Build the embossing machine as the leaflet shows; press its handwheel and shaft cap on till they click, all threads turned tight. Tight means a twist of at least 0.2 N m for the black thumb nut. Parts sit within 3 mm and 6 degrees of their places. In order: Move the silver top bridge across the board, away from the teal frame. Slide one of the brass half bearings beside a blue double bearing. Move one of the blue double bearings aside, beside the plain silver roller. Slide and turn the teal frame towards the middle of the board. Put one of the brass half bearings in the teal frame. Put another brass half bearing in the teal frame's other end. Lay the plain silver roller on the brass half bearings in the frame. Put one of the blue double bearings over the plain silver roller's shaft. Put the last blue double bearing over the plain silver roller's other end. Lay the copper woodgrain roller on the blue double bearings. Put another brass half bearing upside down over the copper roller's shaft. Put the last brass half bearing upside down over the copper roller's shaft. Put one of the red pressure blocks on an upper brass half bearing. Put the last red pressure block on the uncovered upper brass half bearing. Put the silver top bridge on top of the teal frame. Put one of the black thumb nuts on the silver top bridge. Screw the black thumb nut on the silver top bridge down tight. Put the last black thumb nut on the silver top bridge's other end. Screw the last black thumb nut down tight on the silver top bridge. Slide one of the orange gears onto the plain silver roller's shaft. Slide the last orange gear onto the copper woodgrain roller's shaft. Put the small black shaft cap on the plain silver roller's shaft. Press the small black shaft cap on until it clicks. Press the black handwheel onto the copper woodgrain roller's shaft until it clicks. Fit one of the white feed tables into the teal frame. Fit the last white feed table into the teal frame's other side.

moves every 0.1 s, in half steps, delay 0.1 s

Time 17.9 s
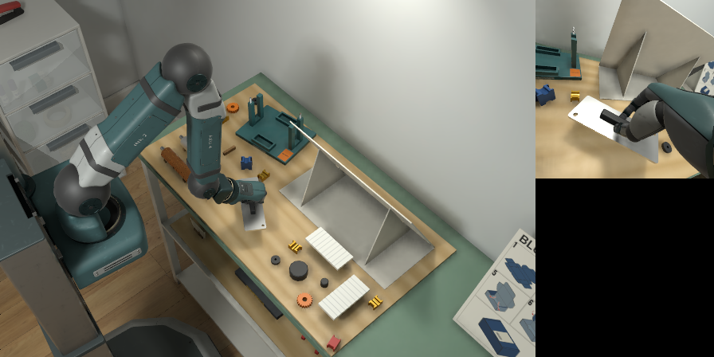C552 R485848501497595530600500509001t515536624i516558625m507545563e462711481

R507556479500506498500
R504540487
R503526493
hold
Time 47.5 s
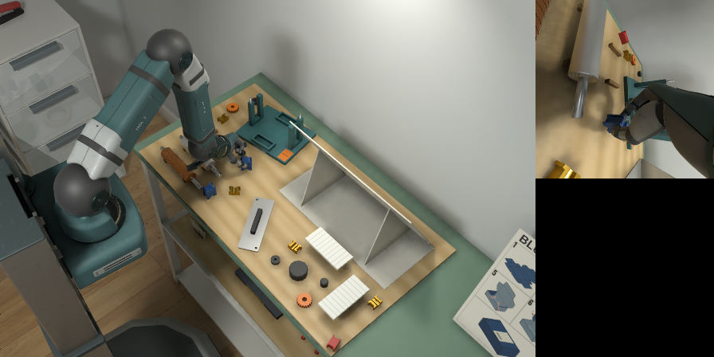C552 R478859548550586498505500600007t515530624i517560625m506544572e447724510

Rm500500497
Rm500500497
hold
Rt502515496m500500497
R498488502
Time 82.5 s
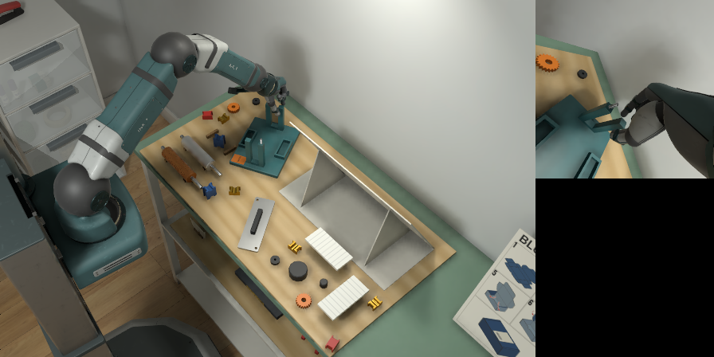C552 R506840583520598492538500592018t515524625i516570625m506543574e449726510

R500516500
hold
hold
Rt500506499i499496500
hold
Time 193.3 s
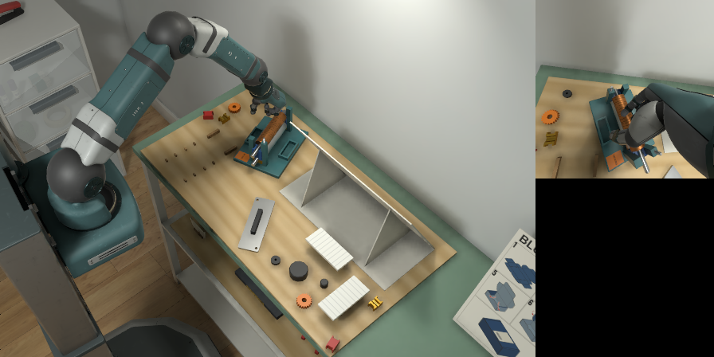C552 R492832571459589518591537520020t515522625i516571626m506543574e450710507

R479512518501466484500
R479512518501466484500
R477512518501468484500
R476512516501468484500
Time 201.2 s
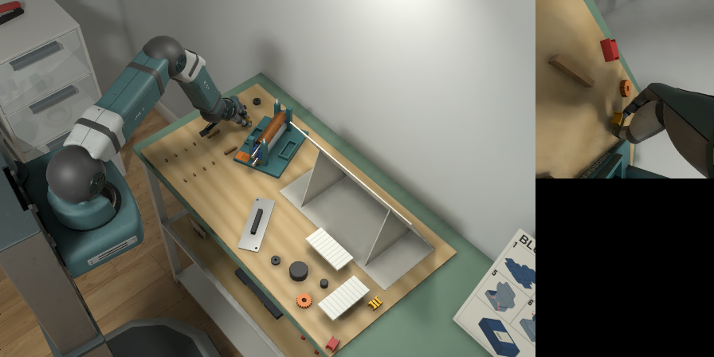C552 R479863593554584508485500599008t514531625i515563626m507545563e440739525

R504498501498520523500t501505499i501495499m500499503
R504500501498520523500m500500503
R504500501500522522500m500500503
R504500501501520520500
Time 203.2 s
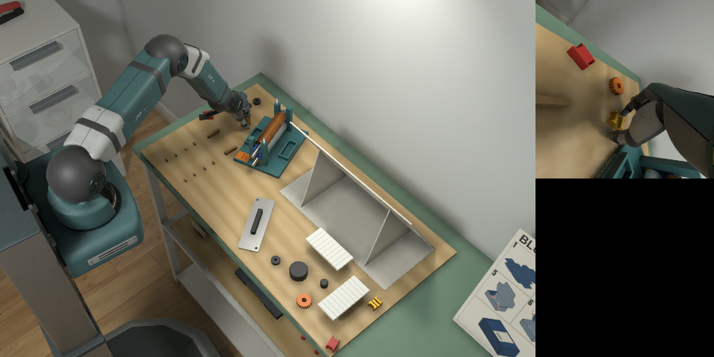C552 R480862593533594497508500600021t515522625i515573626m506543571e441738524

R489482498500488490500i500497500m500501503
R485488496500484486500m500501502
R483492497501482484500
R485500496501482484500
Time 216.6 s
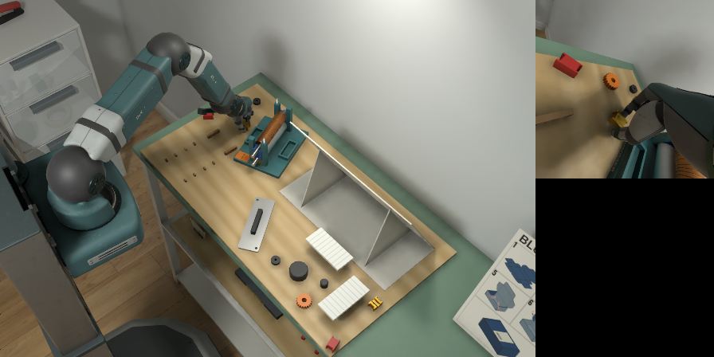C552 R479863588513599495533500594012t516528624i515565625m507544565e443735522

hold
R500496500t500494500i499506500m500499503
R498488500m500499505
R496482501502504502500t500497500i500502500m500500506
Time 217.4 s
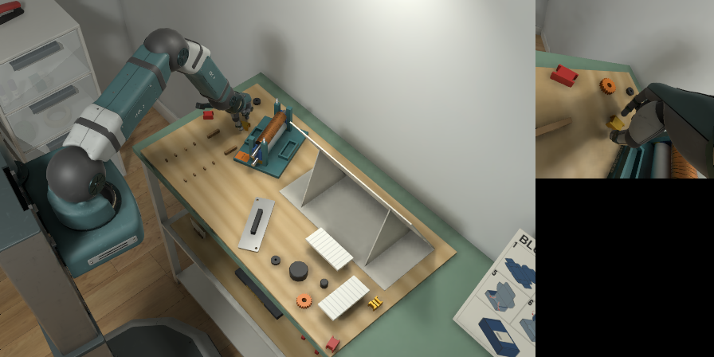C552 R477859589509600496538500592019t515523624i515571625m507543572e442732522

R496498501
hold
hold
Rm500500501
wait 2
R502508500
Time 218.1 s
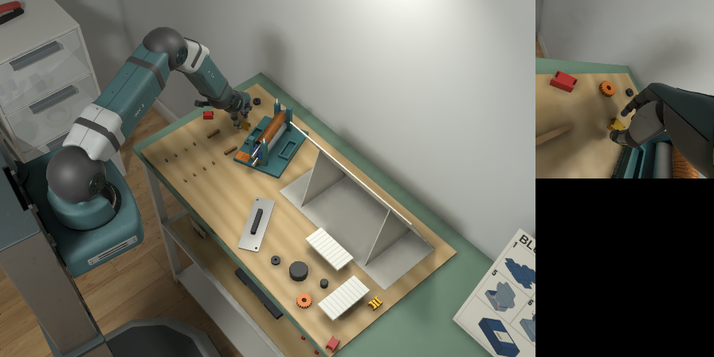C552 R476859589507600497540500592019t515523624i515571625m506543574e442731522

R502516500
R502520500
R502516500500498498500
R502510500
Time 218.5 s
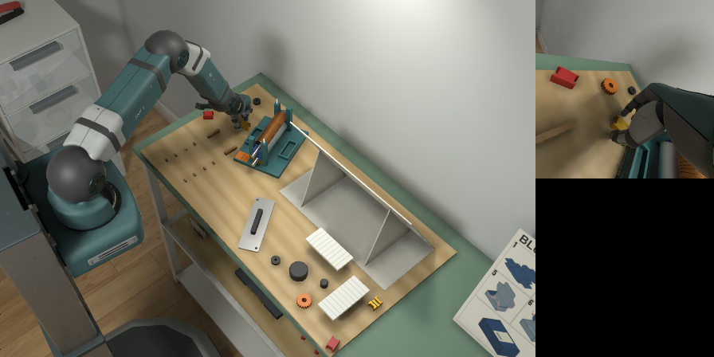C552 R476862589507600497540500592019t515523624i515571625m506543574e442734522

hold
hold
R500500500t500505500i500495500
hold
Ri500495500
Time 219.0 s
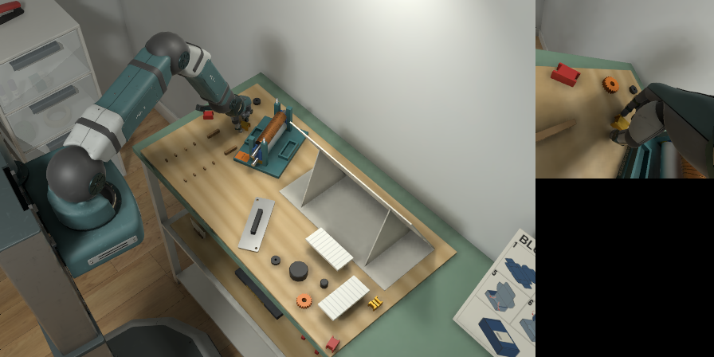C552 R477863589507600497539500592017t515524624i515570625m506543574e442735523

Rt500504500i500495500
Rt500504500i500495500
Rt500504500i500495500
Rt500499500
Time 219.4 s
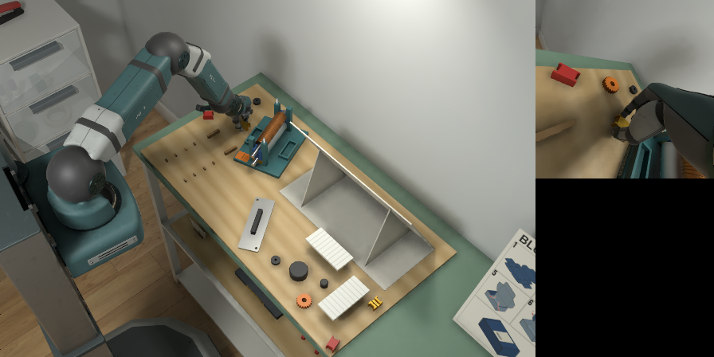C552 R477863589507600497539500592009t516529624i516564626m506543574e442735523

Rt500502499i500497499m500500499
Rm500500498
Rt500505499i500497499m500500497
hold
Rm500500498
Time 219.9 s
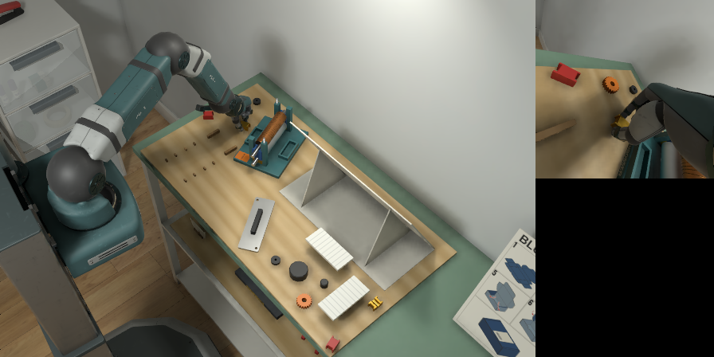C552 R477863589507600497539500592008t516529624i515562625m506543572e442735523

hold
hold
R500500500497492494500
R498502500496484490500
R498502500497488492500
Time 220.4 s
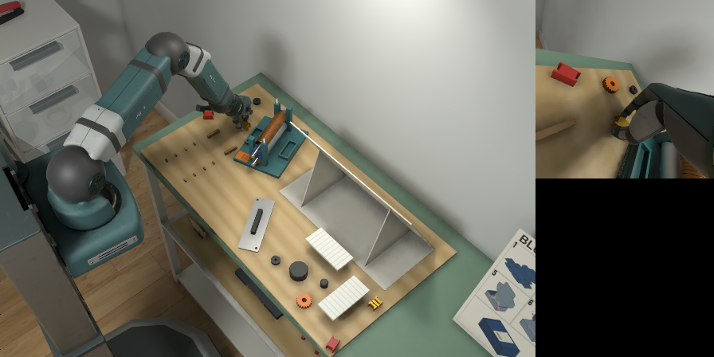C552 R477863589509600497538500593008t515530624i515562626m506543571e442735523

hold
hold
Rt500505499i501495499
Rt500510497i501490497m500500499
Rt501515496i503485495m500500497
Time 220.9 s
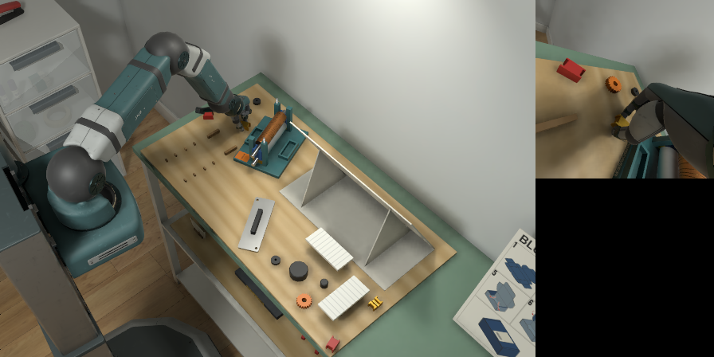C552 R477863589512599496533500595008t515530624i515562626m506543571e442735523

Rt501516495i503483494
Rm500500497
Rm500500497
R500500498m500500497
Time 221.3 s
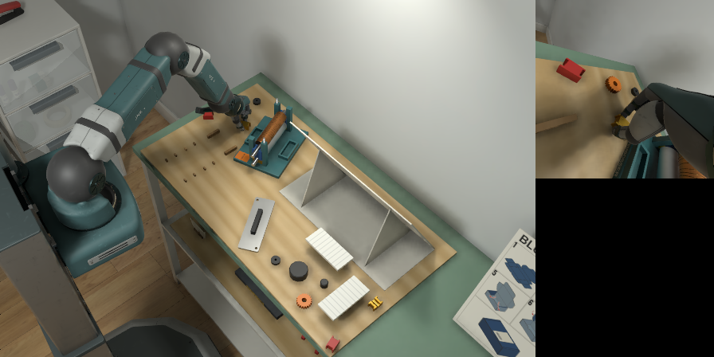C552 R477863589512599496533500594006t515531624i516562625m506544568e442735523

R500488498m500500497
R502472500
R506450501m500501498
R510436498500502500500
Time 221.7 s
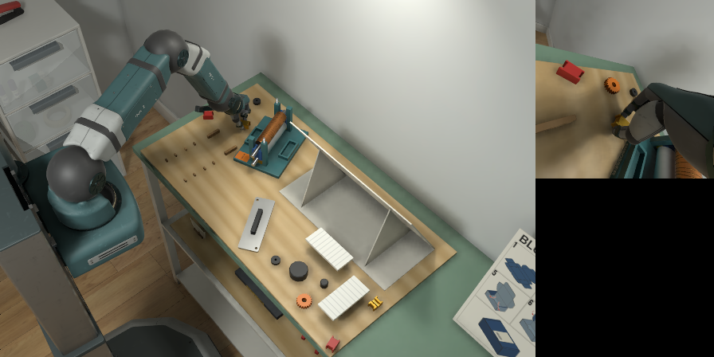C552 R477861589512599496533500595006t515531624i516562625m506544564e442733522

R516420497
R522410496500504500500
R524402498500504500500
R526404498500504500500
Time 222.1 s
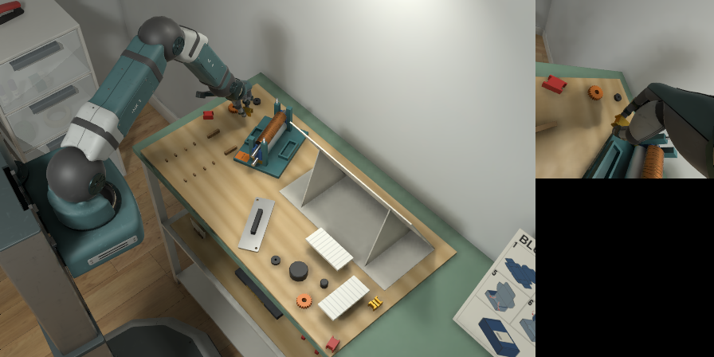C552 R480845589513599496534500594007t515531624i516562625m506545563e441720518

R534410496498504500500
R544422495498506500500
R558446492500510500500
R570470492500512500500
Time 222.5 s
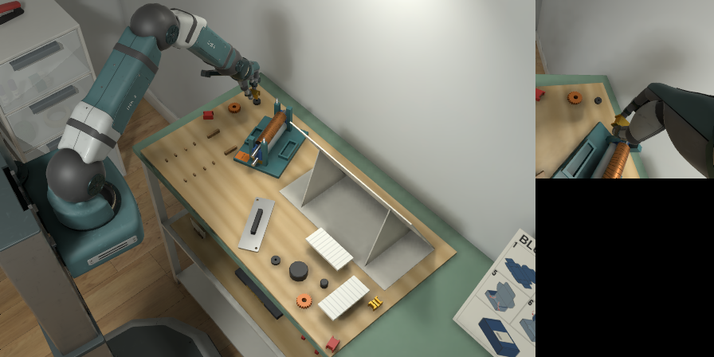C552 R486826588512599495538500593007t515531624i516562625m506545563e441708512

R576498491500512500500
R576518491500510500500
R561528492500508500500
R543528493500506500500
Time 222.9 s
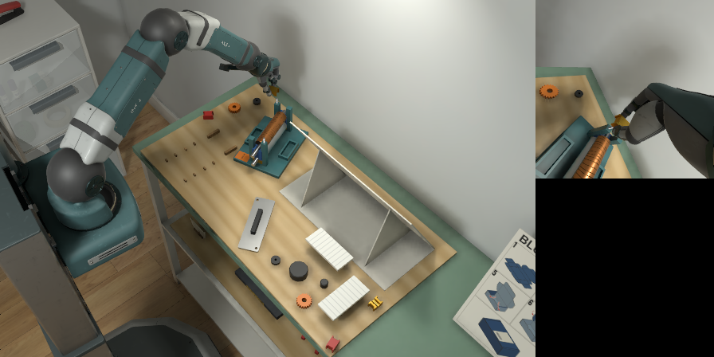C552 R501824586512599494545500589007t515531624i516562625m506545563e447712510

R524522496
R512514498
R504508499t502515496
hold
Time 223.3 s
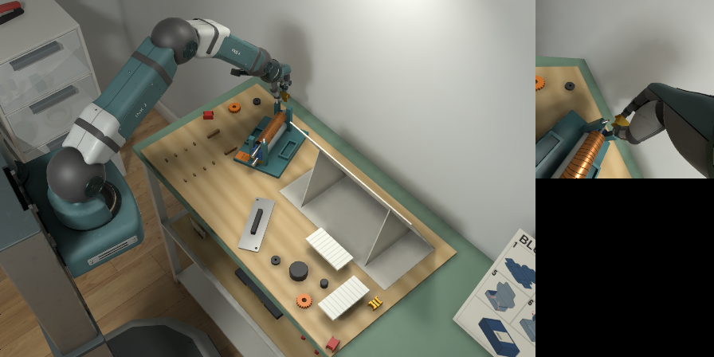C552 R507829586511599493548501588007t515531624i516562625m506545563e450717511

hold
hold
hold
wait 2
R500504498
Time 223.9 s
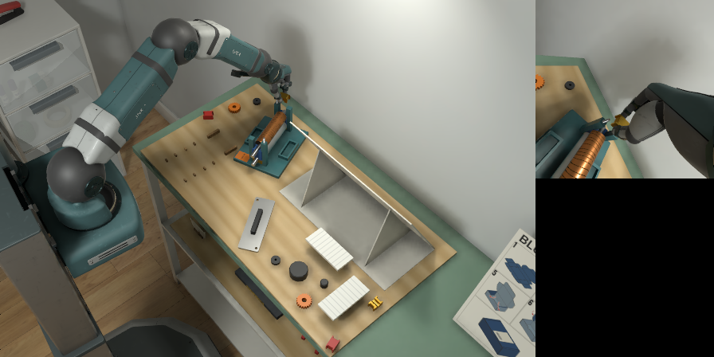C552 R507830585512599493548500588007t515531624i516561625m506545563e450717511

R497508496502502500500
R497514496
R499518496
R500518498
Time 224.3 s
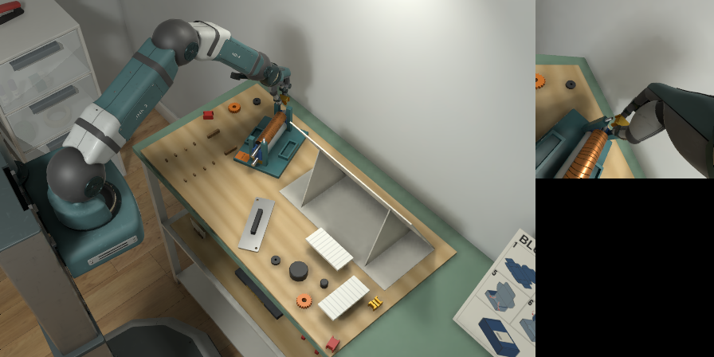C552 R507832585512599494548499588007t515531624i516561625m506545563e451718511

R500516500
R500510500
R500506500
hold
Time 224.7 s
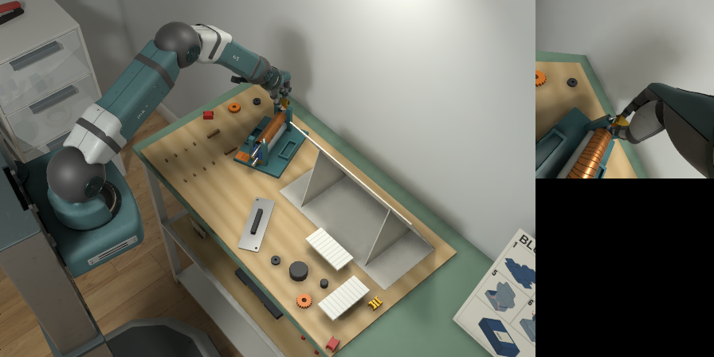C552 R507835585512599494548499588007t515531624i516561625m506545563e451720512

R500502502
R500500500
R497500496
hold
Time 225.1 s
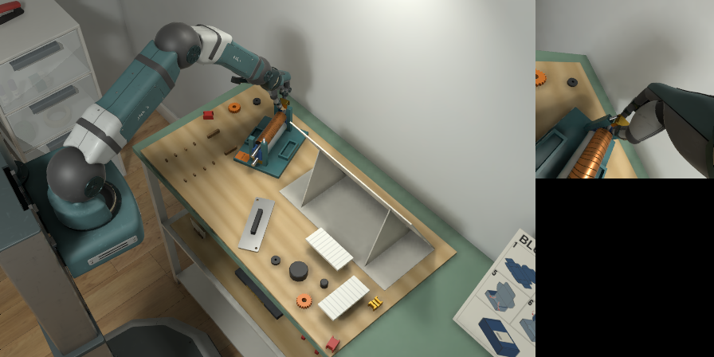C552 R507835585512599494548499588007t515531624i516561625m506545563e451721512

R500502498
R502502502
hold
R500502502t502516495i502484495
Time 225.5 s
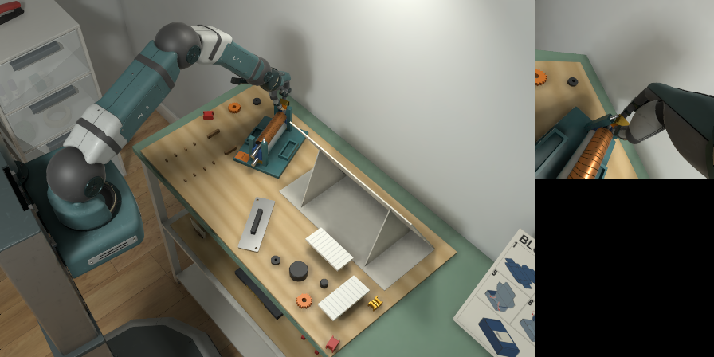C552 R507835585512599494548499588007t515531624i516561625m506545563e451721512

R500504500
hold
hold
hold
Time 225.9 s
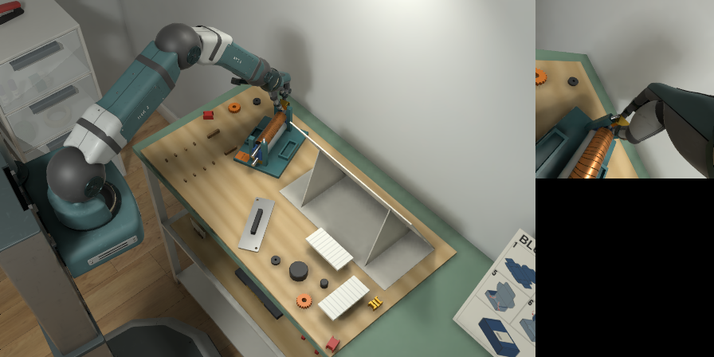C552 R507836585512599494548500588007t515531624i515561626m506545563e451721512

hold
hold
hold
hold
R500506498
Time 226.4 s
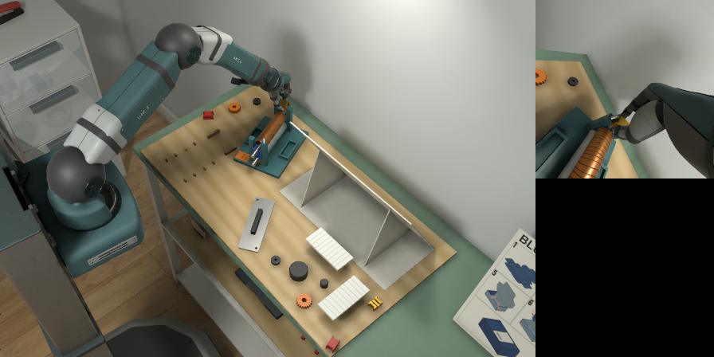C552 R507836585512599494548499588007t516531624i515561626m506545563e451721512

R500514498
R500518500
R500514500
R500508500
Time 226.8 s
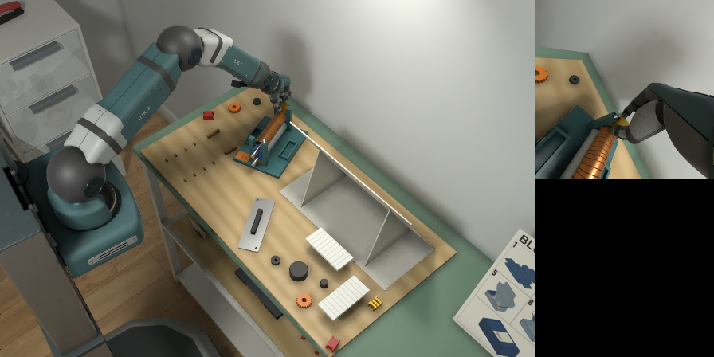C552 R507839585512599494548500588007t516531624i515561626m506545563e452723513

hold
hold
hold
Rt501508498i501492498
Rt500499500i500499500
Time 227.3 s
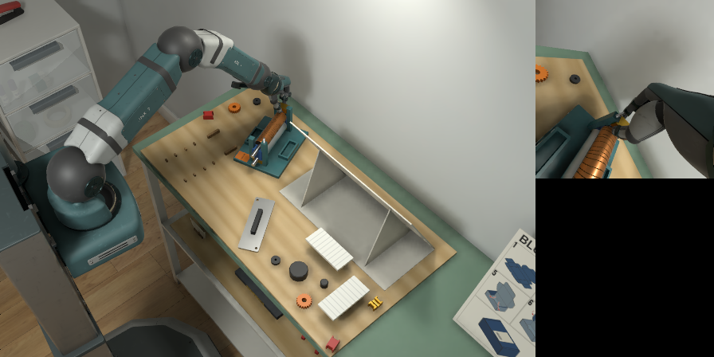C552 R507840585512599494548499588007t516531624i515561626m506545563e452724513

Rt500498500i500502500
Rt500496500i500504500
Rt500494500i500507500m500500502
Rt500494500m500497504
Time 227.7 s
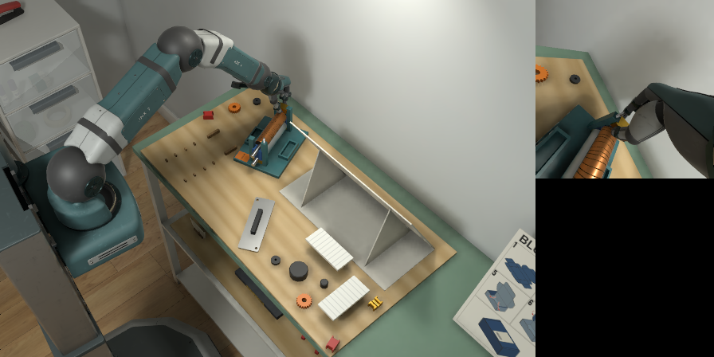C552 R507839585512599494548499588011t516529624i515564626m506545563e452724513

Rt500495500i500503500m500499507
Rm500500506
Rm500501505
Rm500500505
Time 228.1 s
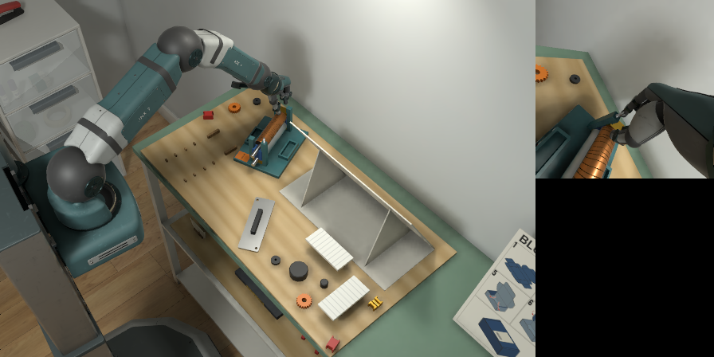C552 R507840585512599494548499588018t515523624i515570626m506543569e452724513

Rm500500502
Rm500500502
Rt499500500
R500490500t499501500
R500472500
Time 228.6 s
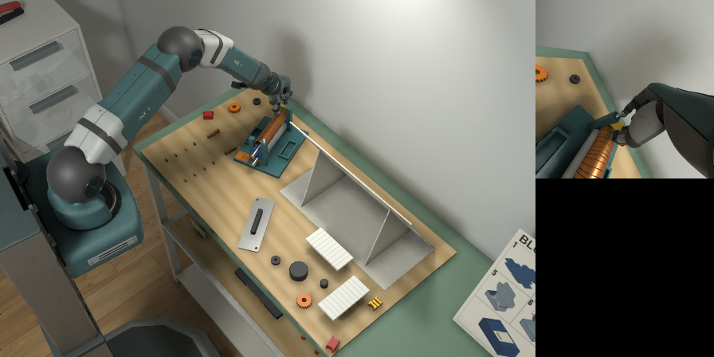C552 R507840585512599494548499588019t515523624i515570626m506543574e452724513

R500450500t500502500
R500430500
R500418498
R500406500
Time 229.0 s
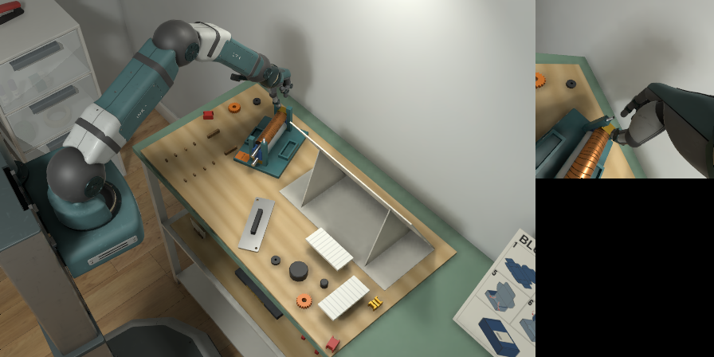C552 R507830585512599494548499588017t515524624i515570626m506543574e450717511

R500400500500500500500
R500396500
R500394500
R500394500
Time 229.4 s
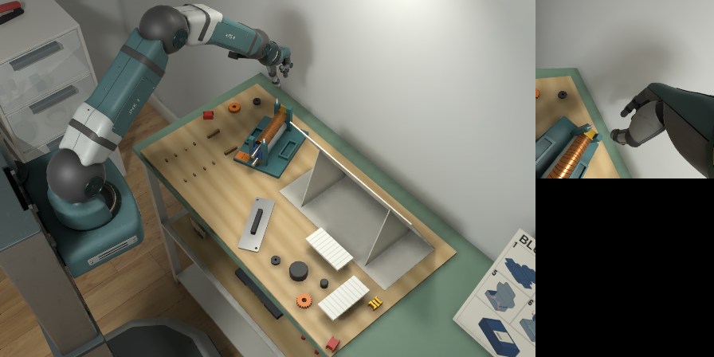C552 R507810585512599495548499588017t515525624i515570626m506543574e446704505

R500396500
R500400500
R502410500
R502424500
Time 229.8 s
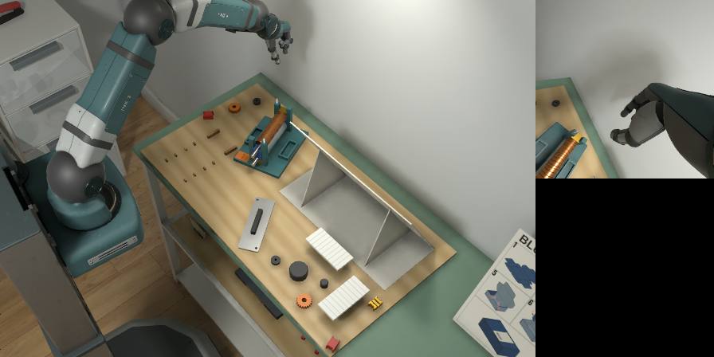C552 R507788585512599495548499588017t515525624i515570626m506543574e441694500

R500448500
R500476500
hold
hold
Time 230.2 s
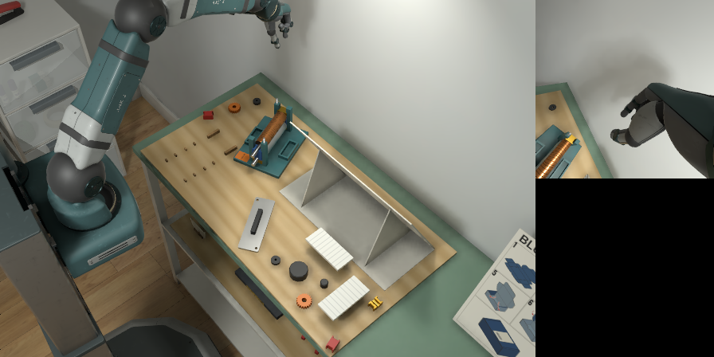C552 R507776585512599495548499588017t515525624i515570626m506543574e439690497

hold
hold
B500500498
B500500493
B500500486
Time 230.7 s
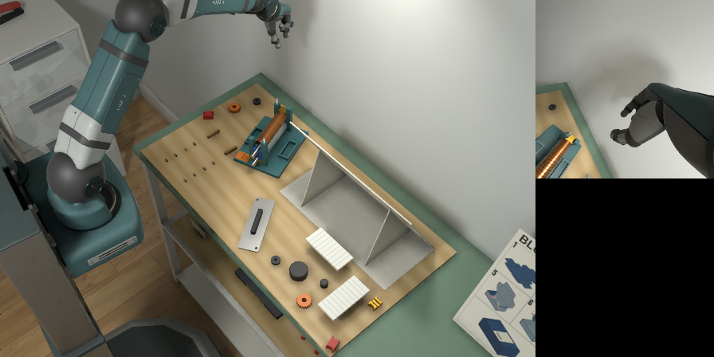C552 R507776584512599494548499587017t515525624i515570626m506543574e439690497

B500500478
R502500498 B500500471
B500500463
B500500456
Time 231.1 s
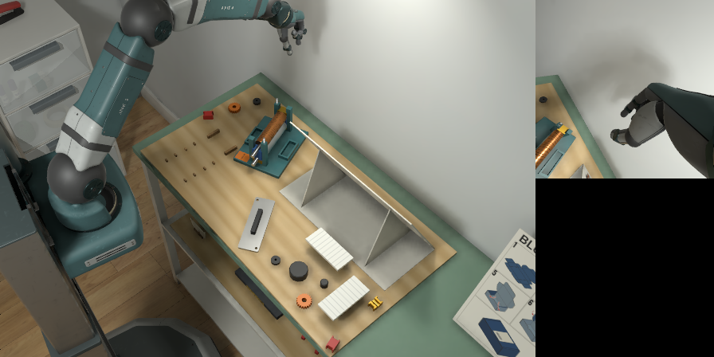C552 R517776576512599494554499584017t515525624i515570626m506543574e442690494

R502500500 B500500450
B500500445
R502500498 B500500439
B500500434
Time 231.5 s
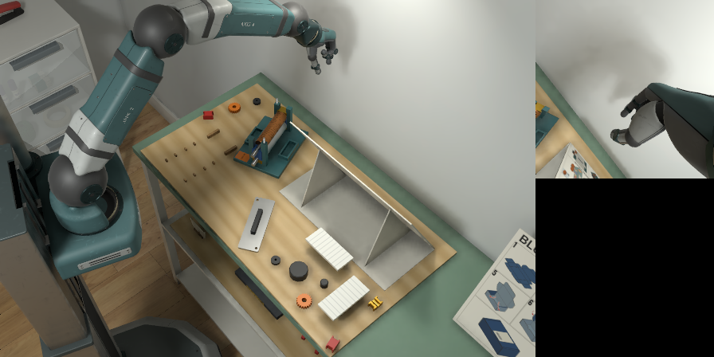C552 R536776555510599492566499575017t515525624i515570626m506543574e449690486

B500500429
B500500424
B500500421
R500500498 B500500418
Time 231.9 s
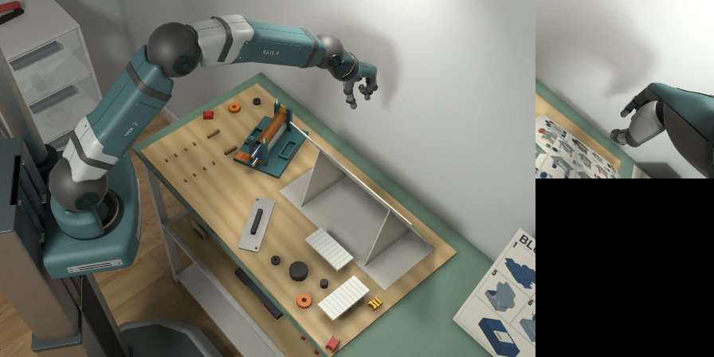C552 R557776521508599490581499559017t515525624i515570626m506543574e457690472

B500500415
B500500414
B500500414
B500500413
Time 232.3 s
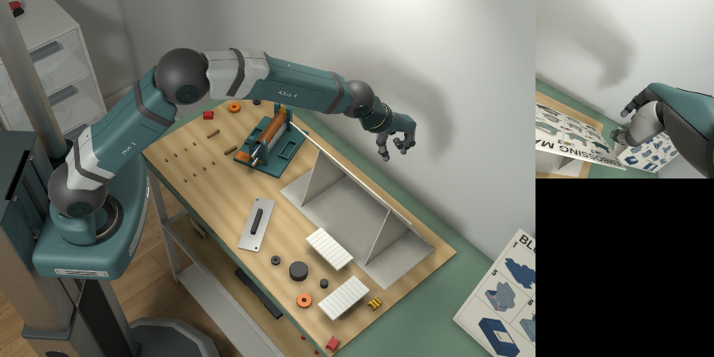C552 R571777477506599488593499537017t515525624i515570626m506543574e463690454

B500500413
B500500414
B500500416
B500500419
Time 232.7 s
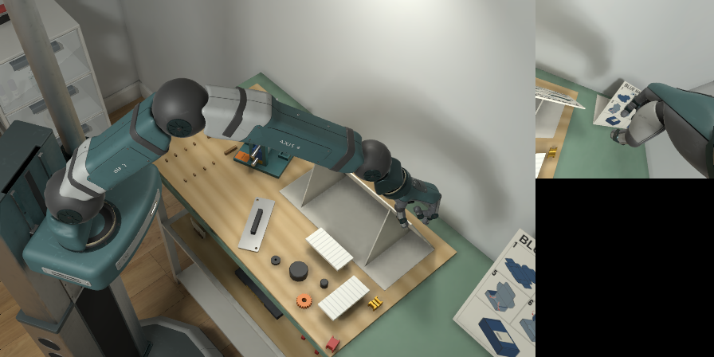C552 R575777430502599487599499513017t515525624i515570626m506543574e464690435

B500500422
B500500425
B500500429
B500500434
